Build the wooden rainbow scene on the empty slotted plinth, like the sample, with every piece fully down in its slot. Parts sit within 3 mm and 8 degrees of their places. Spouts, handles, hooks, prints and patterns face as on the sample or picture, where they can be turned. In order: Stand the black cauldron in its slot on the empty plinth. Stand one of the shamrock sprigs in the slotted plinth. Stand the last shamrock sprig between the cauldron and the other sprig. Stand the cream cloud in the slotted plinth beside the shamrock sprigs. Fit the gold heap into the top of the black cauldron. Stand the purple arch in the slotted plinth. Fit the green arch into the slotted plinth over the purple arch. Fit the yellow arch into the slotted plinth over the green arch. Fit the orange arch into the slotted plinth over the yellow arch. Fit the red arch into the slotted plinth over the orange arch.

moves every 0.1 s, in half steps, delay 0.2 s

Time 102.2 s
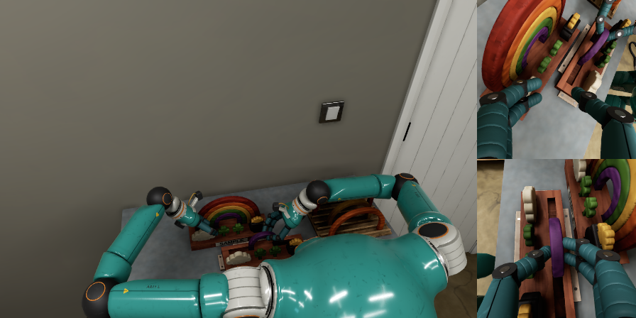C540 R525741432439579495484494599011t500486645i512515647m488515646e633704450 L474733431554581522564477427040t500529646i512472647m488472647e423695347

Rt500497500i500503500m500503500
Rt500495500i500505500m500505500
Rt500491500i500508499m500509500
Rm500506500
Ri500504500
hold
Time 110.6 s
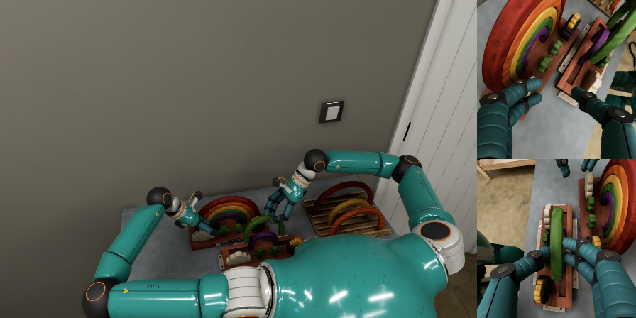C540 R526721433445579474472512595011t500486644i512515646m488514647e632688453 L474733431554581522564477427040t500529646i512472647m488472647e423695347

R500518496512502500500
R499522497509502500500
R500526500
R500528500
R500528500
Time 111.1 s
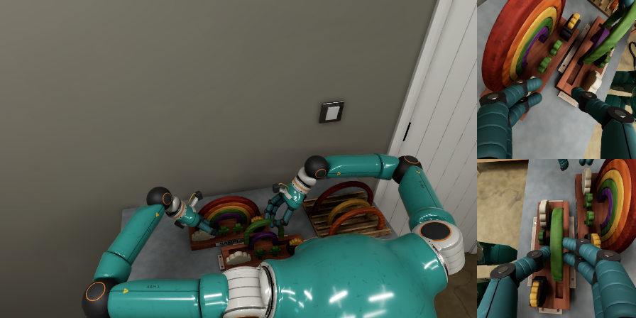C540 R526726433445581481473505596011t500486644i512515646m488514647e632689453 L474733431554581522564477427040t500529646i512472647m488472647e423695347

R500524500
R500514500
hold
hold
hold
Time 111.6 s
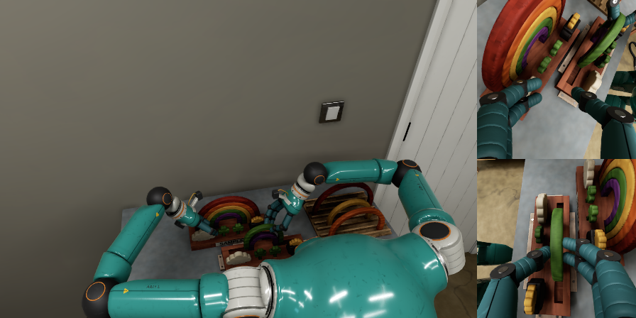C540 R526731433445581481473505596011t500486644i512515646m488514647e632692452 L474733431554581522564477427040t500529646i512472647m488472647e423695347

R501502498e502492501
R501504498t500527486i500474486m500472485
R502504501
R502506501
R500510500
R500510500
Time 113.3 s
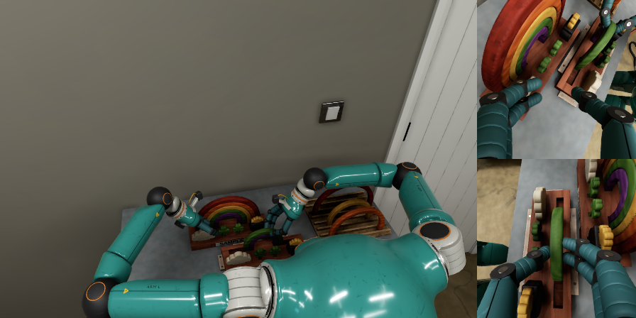C540 R526737433444581481473505596011t500486644i512514646m488514647e633694452 L474733431554581522564477427040t500529646i512472647m488472647e423695347

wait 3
Rt500515493i500485493m500484493
Rt500501500i500498500m500498500
Rt500499500i500501500m500501500
Rt500498500i500503500m500503500
Rt500497499i500503499m500503499
Rt500493500i500507500m500509500
Rt500492501i500507501m500508500
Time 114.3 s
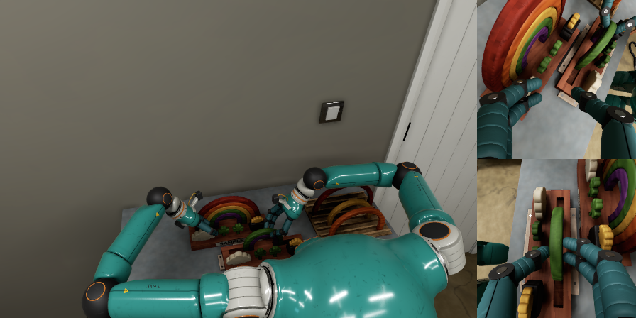C540 R526737433445581481473505596017t500483645i512517646m488516647e633694452 L474733431554581522564477427040t500529646i512472647m488472647e423695347

Ri500506501
Ri500503500
hold
hold
hold
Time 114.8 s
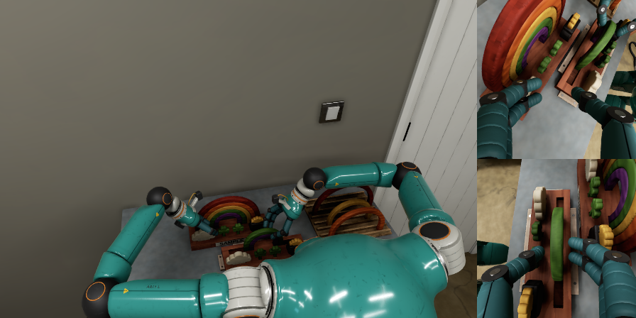C540 R526737433445581481473505596033t500475645i512524646m488525647e633694452 L474733431554581522564477427040t500529646i512472647m488472647e423695347

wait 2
R502492501
R508474502
R525460509t500501500i500499500m500498500
R552458518500502500500t500506498i500496499m500495498
R578462528t500502500i500499500m500498500
R598468535500502500500t500506499i500495499m500495499
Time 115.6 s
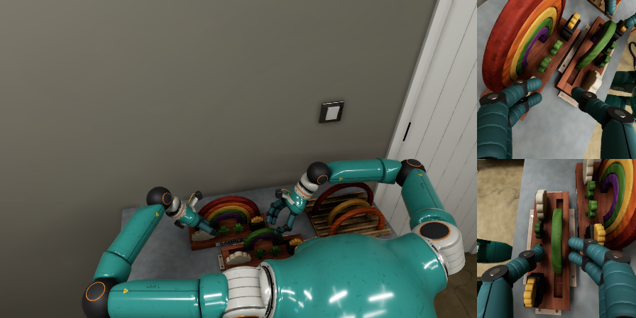C540 R532729435445581481474504596030t500476645i512523646m488523647e639690451 L474733431555581522564477427040t500529646i512472647m488472647e423695347

R609472539t500498501i500500501m500501501
R612476541503502499500
R612478541
R613482539500502500500i500501500e590468434
R615488540500502500500m500501500e583466430
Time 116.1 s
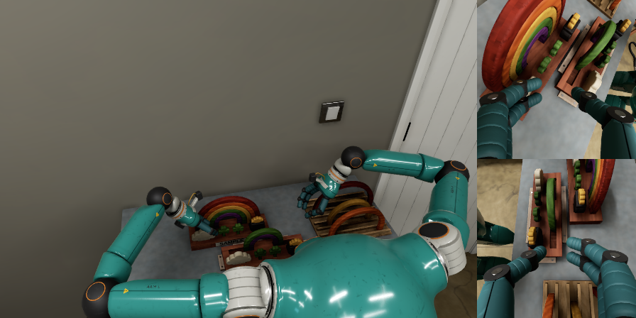C540 R561722446444581484476502597028t500477645i512522647m488522647e666683439 L474733431555581522564477427040t500529646i512472647m488472647e423695347

R612494541502502501500e572470430
R611502540500502500500
R612504541500502500500
R611508540502502501500
R605510537
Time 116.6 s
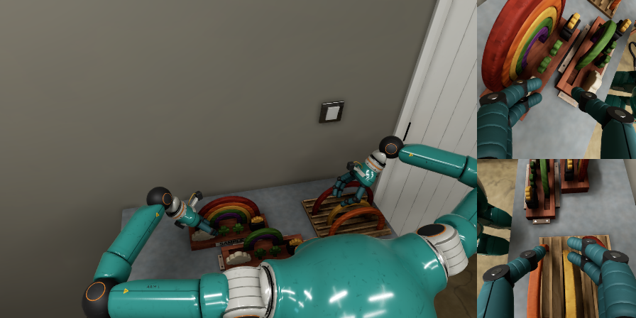C540 R592721457443581486478502598029t500476645i512523647m488523647e685675420 L474733431554581522564477427040t500529646i512472647m488472647e423695347

R589510530501502498500
R563508522501502498500
R538504515
R515502506
R503500502
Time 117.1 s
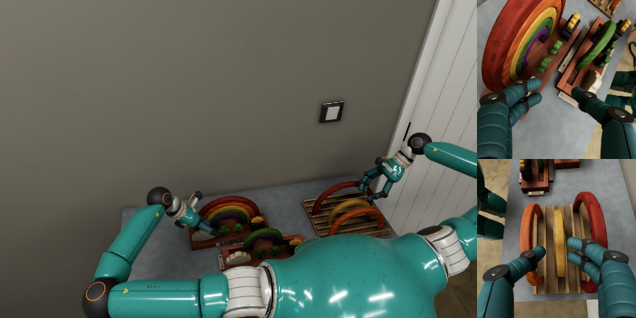C540 R613722465443581488480500598029t500476645i512523647m488523647e690671411 L474733431554581522564477427040t500529646i512472647m488472647e423695347

hold
R500500500
R497508501
R493522505502498501500
R488532505
R486536504
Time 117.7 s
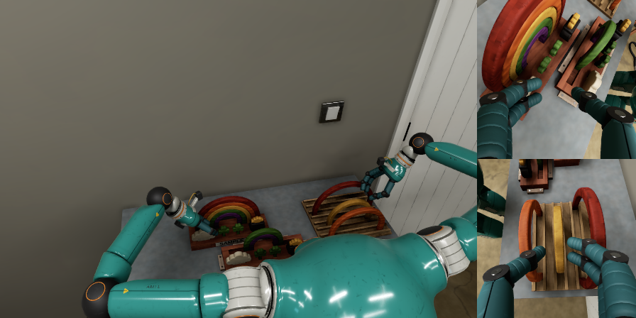C540 R613725465443581488479500598029t500476645i512523647m488523647e690672412 L474733431554581522564477427040t500529646i512472647m488472647e423695347

R487534502t500505500i500495500m500494500e494510510
R488532498
R492520498t500505500i500495500m500494500
R497516498t500505500i500495500m500494500
Rt500505500i500495500m500494500
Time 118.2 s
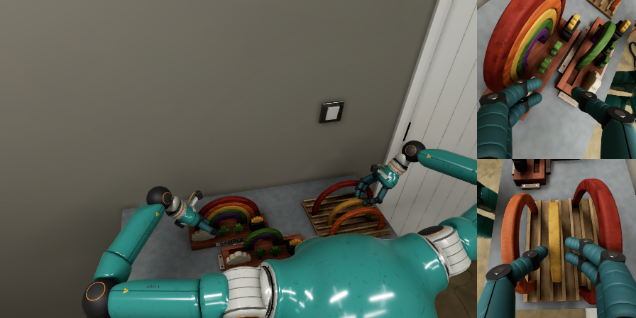C540 R610733465443581488479500598020t500481645i512518647m488518647e689676414 L474733431554581522564477427040t500529646i512472647m488472647e423695347

R500498500t500505500i500495500m500494500
Rt500501500i500499500m500498499
Rt500512495i500491497m500490496
Rt500524488i500482492m500481491
Rt500532480i500475487m500474486
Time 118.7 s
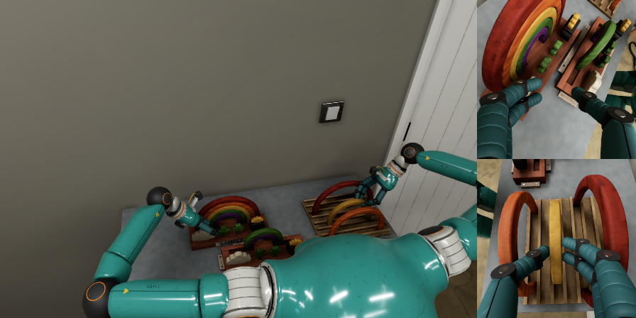C540 R610733465443581488479499598014t500484646i512515647m488514647e689676414 L474733431554581522564477427040t500529646i512472647m488472647e423695347

Rt500531481
R500492500i500475488m500474487
R500474500
R496456500
R486446497
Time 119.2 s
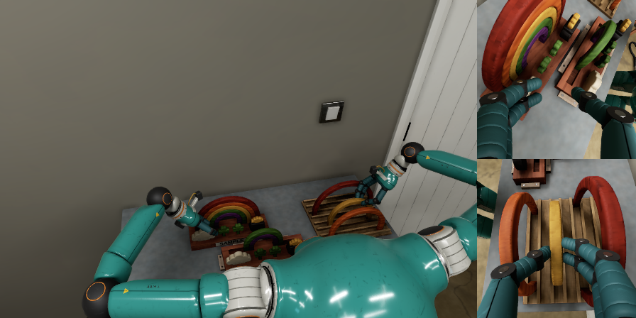C540 R610732466443581488479499598011t500486645i512514646m488513646e689676414 L474733431554581522564477427040t500529646i512472647m488472647e423695347

R463446493
R431458484
R406470479
R396474477
R394474476
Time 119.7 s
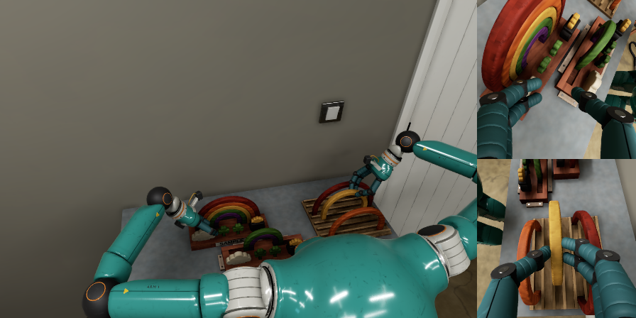C540 R596719462443581488479500598011t500486645i512514646m488513646e685675420 L474733431554581522564477427040t500529646i512472647m488472647e423695347

R396474477e447508562
R396474477e439502562
R394474476
R395472475
R395474475
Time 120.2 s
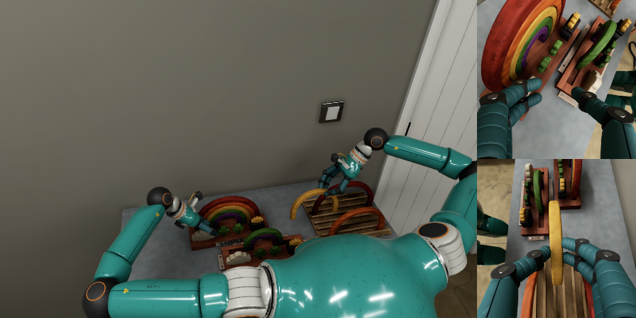C540 R567712456443581488479500598011t500486645i512514646m488513646e669678437 L474733431554581522564477427040t500529646i512472647m488472647e423695347

R395476475
R394476472
R400484466e411484535
R404498455e415486528
R427518442502502501500t500530483i500474487
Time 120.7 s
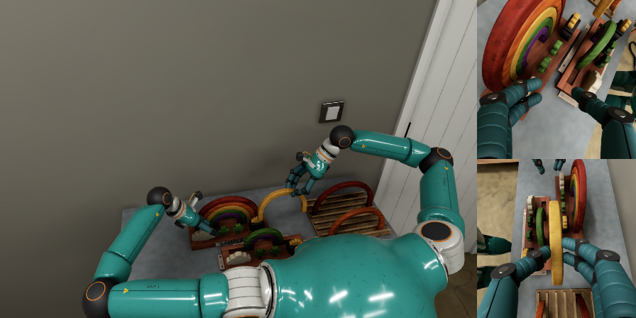C540 R538705447443581487479500598011t500486644i512514646m488513646e644675450 L474733431554581522564477427040t500529646i512472647m488472647e423695347

R463540435
R491548447
R502546469499500502500
R501532489
R501516498
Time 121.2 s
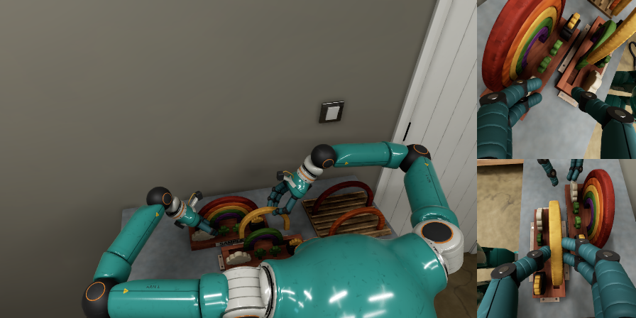C540 R528715434442581488479500598011t500486645i512514646m488513646e635678453 L474733431554581522564477427040t500529646i512472647m488472647e423695347

hold
hold
R503514499503500502500
R503526499504502505500
R503532499502502504500
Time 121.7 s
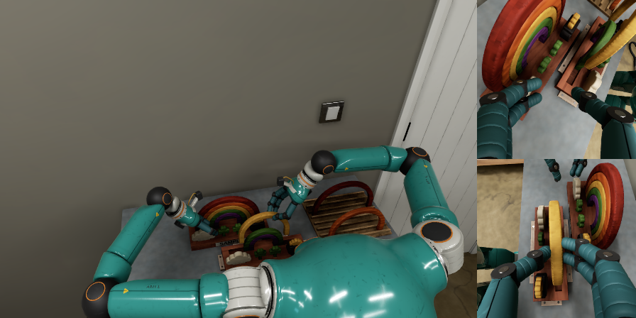C540 R528718433442580489479499598011t500486645i512514646m488513646e635680453 L474733431554581522564477427040t500529646i512472647m488472647e423695347

R500530500
R500530500
R500526500
R500516500
R500506500
